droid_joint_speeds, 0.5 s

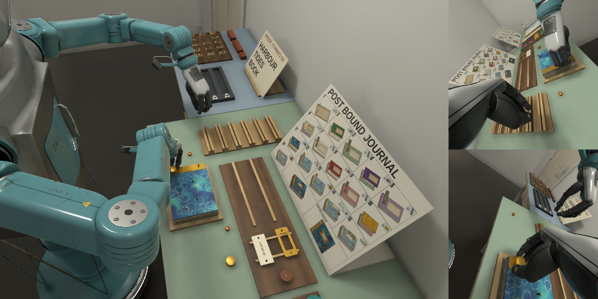R joints 98 37 -106 120 66 -49 30, 416 -57 61, -7 -11 -99, 48 87 -13, 17, tips 16 30 124, 22 62 125, 4 63 125. L joints 80 41 -69 98 83 -63 -10, 538 117 127, 0 0 -100, -47 88 0, 5, tips 15 -37 124, 21 -57 126, 4 -57 125. Torso joints 256. Base. Camera 425 -648 781, 17 65 -74, 97 -25 1

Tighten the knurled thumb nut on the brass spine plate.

[-0.27, -0.38, 0.24, 0.12, -0.55, -1.39, 2.31, 0.98, 0.000, 0.000, 0.000, 0.000, 0.000, 0.000, 0.000, 0.000, 0.000, 0.00, 0.00, 0.00, 0.00, 0.00, 0.00, 0.00, 0.96, 0.000, 0.000, 0.000, 0.000, 0.000, 0.000, 0.000, 0.000, 0.000, 0.001, 0.000, 0.000, 0.000]
